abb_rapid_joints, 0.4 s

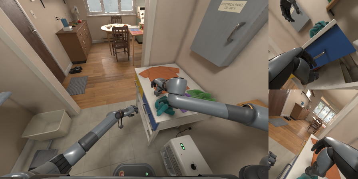R joints 43 74 -60 132 25 -57 73, 554 -144 972, 19 5 -98, 96 19 20, 56, tips 16 10 124, 27 83 125, 6 83 125, -16 84 121. L joints 10 23 -38 88 73 -24 -54, 530 -7 705, 28 -43 -86, -48 71 -51, 20, tips 17 -26 123, 25 -61 125, 6 -63 125, -14 -61 121. Torso joints 660. Base. Head 0 46. Camera 131 1 1416, 70 0 -72, 0 -100 0
T_ROB_R: MoveAbsJ [43.2,74.4,-60.5,131.6,25.3,-57.5,72.5], vmax, fine, tool0;
T_ROB_R: g_MoveTo 56.2;
T_ROB_R: Set_thumb [16.4,10.5,123.5];
T_ROB_R: Set_index [26.9,83.1,124.6];
T_ROB_R: Set_middle [5.6,83.3,124.7];
T_ROB_R: Set_ring [-15.9,83.5,121.2];
T_ROB_L: MoveAbsJ [9.6,22.5,-37.8,88.5,73.4,-23.7,-54.3], vmax, fine, tool0;
T_ROB_L: g_MoveTo 19.6;
T_ROB_L: Set_thumb [16.7,-26.0,123.1];
T_ROB_L: Set_index [24.8,-61.3,124.6];
T_ROB_L: Set_middle [5.6,-63.0,124.7];
T_ROB_L: Set_ring [-13.8,-60.6,120.8];
Set_torso [659.6];
Set_base [0.0,0.0,0.0];
Set_head [0.0,45.9];

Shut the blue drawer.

T_ROB_R: MoveAbsJ [43.0,74.7,-60.4,131.7,25.4,-57.3,72.5], vmax, fine, tool0;
T_ROB_R: g_MoveTo 56.5;
T_ROB_R: Set_thumb [16.5,10.3,123.5];
T_ROB_R: Set_index [26.8,83.7,124.5];
T_ROB_R: Set_middle [5.6,83.4,124.7];
T_ROB_R: Set_ring [-15.8,83.7,121.2];
T_ROB_L: MoveAbsJ [0.9,25.5,-32.8,102.2,53.0,-29.4,-34.9], vmax, fine, tool0;
T_ROB_L: g_MoveTo 34.1;
T_ROB_L: Set_thumb [16.4,-19.2,123.1];
T_ROB_L: Set_index [26.1,-72.0,124.5];
T_ROB_L: Set_middle [5.6,-73.6,124.7];
T_ROB_L: Set_ring [-15.0,-73.5,121.0];
Set_base [0.0,0.0,0.1];
